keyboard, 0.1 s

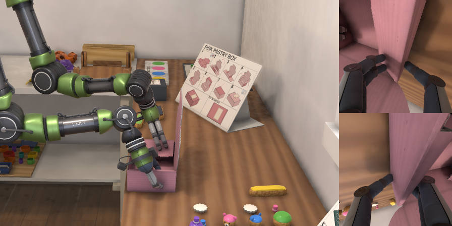R -7 796 1472, 45 85 26, -13 -23 96, 4, tips 0 -12 144, 12 10 146, -12 9 145. L -1 763 1683, 37 86 -35, 1 37 93, 36, tips 0 26 145, 12 -29 146, -12 -25 146. Base. Camera 1690, 1 36 93, 100 -3 0

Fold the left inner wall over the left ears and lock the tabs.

R> x4 L> f2 w1 i2 x7 thumb 0 -1 0 middle 0 1 0
